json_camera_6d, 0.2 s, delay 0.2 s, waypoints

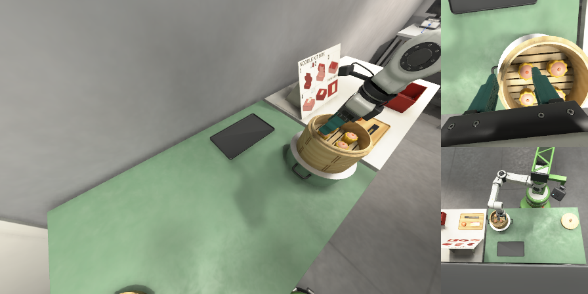R 350 -71 471, -16 46 88, 73 -54 42, 58. Base. Head -24 52. Camera 575, 0 -61 -79
{"arm": {"position": [0.350, -0.071, 0.471], "rotation": [-0.660, -0.709, 0.248, 0.733, -0.538, 0.415], "gripper": 0.058}, "base": [0.000, 0.000, 0.000], "head": [-0.417, 0.909]}

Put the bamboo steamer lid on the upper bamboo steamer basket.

{"arm": {"position": [0.270, -0.030, 0.426], "rotation": [-0.770, -0.622, 0.143, 0.602, -0.631, 0.489], "gripper": 0.058}, "base": [0.000, 0.000, 0.000], "head": [-0.415, 0.910]}
